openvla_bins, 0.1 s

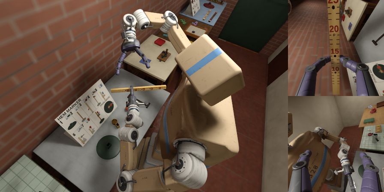R -53 -122 661, 9 97 -23, -95 16 28, 126, tips 0 -74 146, 0 74 147. L -74 -37 902, -10 -69 72, 1 72 69, 14, tips 0 14 145, 0 -17 146. Base. Camera 1121, 11 -60 -79

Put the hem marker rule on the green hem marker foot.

128 128 128 128 128 128 255 128 128 128 128 128 128 119 134 127 138 137 107 1 128 128 128 128 128 128 128 128 128
